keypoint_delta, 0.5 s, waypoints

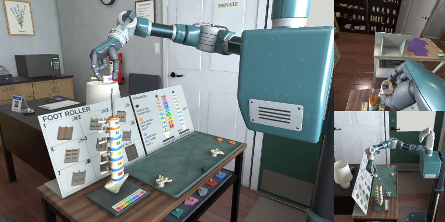R -193 96 770, 19 90 -40, -89 -2 -46, 17, tips 15 25 124, 15 69 125, 6 45 62, -10 42 56, -22 42 51. Base. Camera 522, 0 27 96, 100 1 0

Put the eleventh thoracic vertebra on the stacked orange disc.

R521505475482501490508501506t501514497i502486497m500499501r500500500l500500500 B500500500
